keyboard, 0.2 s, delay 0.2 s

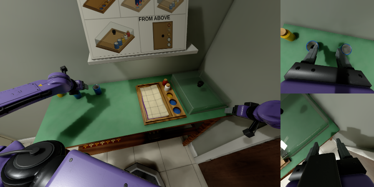R 494 492 282, 18 84 51, 95 0 -32, 60. L -368 485 450, -11 79 60, 98 0 19, 60. Base. Head 19 50. Camera 582, 0 77 64, 100 0 0

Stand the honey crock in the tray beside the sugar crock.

L> a47 f2 s3
